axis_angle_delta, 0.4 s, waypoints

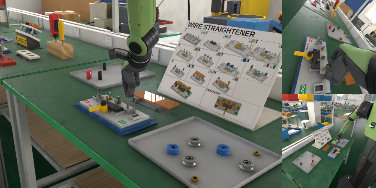R 131 -461 73, -2 2 -100, 99 14 -1, 4, tips 18 33 107, 19 58 108, 6 45 63, -10 43 56. Base. Camera -775 -412 423, 93 -9 -35, -9 -100 1

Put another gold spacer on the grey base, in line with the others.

position: 0.0 0.0 -1.0; rotation: -0.16 0.20 -0.97 5.1; gripper: 0.0; thumb: 0.1 0.8 -0.4; index: 0.1 -0.8 -0.5; middle: 0.0 -0.1 0.1; ring: 0.0 0.0 0.0
base: 0.0 0.0 0.1
